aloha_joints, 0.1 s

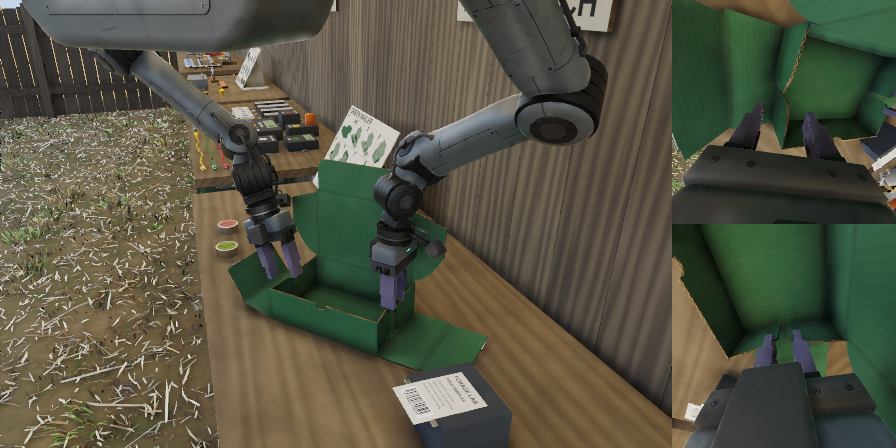R joints 43 26 -91 82 -59 -36 50, 340 -117 79, -2 0 -100, 100 -7 -2, 26. L joints 52 37 -109 90 -33 -15 -52, 328 124 84, -2 -32 -95, -7 -94 32, 56. Torso joints 679. Base. Camera -461 -436 611, 80 44 -40, 48 -88 -2
[0.907, 0.645, -1.909, 1.579, -0.569, -0.268, -0.915, 0.60, 0.744, 0.455, -1.581, 1.432, -1.028, -0.637, 0.865, 0.27, 0.679, 0.000, 0.000, 0.000]

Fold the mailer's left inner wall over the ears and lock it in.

[0.970, 0.736, -1.898, 1.702, -0.655, -0.308, -0.871, 0.17, 0.736, 0.454, -1.589, 1.414, -1.012, -0.633, 0.850, 0.29, 0.678, 0.000, 0.000, 0.000]
